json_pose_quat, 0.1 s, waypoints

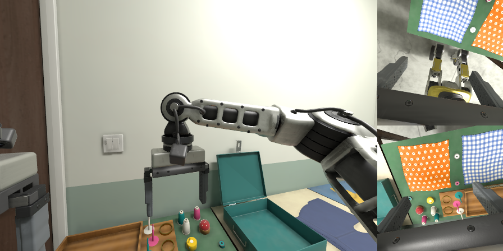R 392 -95 1126, 0 0 -100, 0 100 0, 110. L 306 152 1152, 0 0 -100, 0 -100 0, 110. Base. Head -19 3. Camera 126 -29 1312, 95 -32 -5, -32 -95 0
{"right": {"position": [0.392, -0.095, 1.126], "rotation": [0.001, 0.000, 1.000, 0.000], "gripper": 0.110}, "left": {"position": [0.306, 0.152, 1.152], "rotation": [0.001, 1.000, 0.001, 0.000], "gripper": 0.110}, "base": [0.000, 0.000, 0.000], "head": [-0.329, 0.051]}

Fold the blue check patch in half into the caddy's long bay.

{"right": {"position": [0.393, -0.096, 1.126], "rotation": [0.000, 0.000, 1.000, 0.000]}, "left": {"position": [0.307, 0.152, 1.151]}, "base": [0.079, -0.003, -0.068]}
